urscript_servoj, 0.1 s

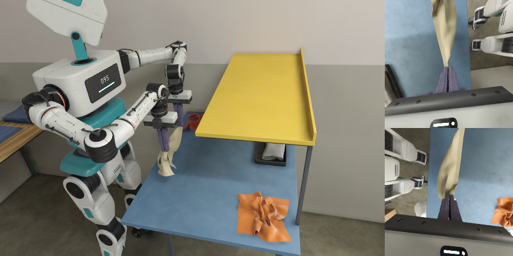R joints 78 16 -80 105 81 -100 -9, 382 -13 183, 0 0 -100, 99 10 0, 3. L joints 88 52 -90 126 88 -90 -10, 360 191 183, 0 0 -100, -99 -11 0, 2. Torso joints 408. Base. Camera 887 -815 841, -36 77 -52, 92 37 -9
servoj([1.3674, 0.2776, -1.3892, 1.8298, 1.4116, -1.7432, -0.1533]) # right
rq_move(249) # right
servoj([1.5324, 0.9061, -1.5665, 2.1949, 1.5343, -1.5662, -0.1761]) # left
rq_move(251) # left
set_torso([0.408])
set_base([0.000, 0.000, 0.0000])

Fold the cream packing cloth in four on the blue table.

rq_move(255) # right
rq_move(246) # left
set_base([0.000, 0.000, 0.0004])
